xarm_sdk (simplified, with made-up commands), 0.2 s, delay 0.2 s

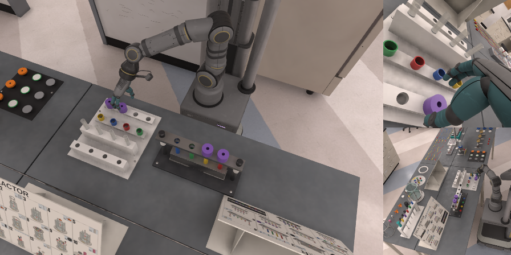R 330 -271 86, 0 1 -100, 93 -37 -1, 61, tips 13 2 104, 20 75 105, 5 76 105. Base. Camera 830 205 990, -47 -17 -86, -38 93 2
arm.set_servo_cartesian([330.3, -270.7, 85.7, -179.6, -0.4, 68.2])
arm.set_gripper_position(644)
arm.move_thumb(12.6, 2.1, 104.5)
arm.move_index(20.5, 75.4, 105.4)
arm.move_middle(5.3, 76.1, 105.2)
base.move(0.0, 0.0, 0.0)

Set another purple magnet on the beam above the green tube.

arm.set_servo_cartesian([333.2, -295.2, 61.7, -180.3, -0.1, 66.2])
arm.set_gripper_position(645)
arm.move_thumb(12.6, 2.2, 104.5)
arm.move_index(20.4, 75.3, 105.3)
arm.move_middle(5.2, 75.7, 105.0)
base.move(0.0, 0.1, 0.0)
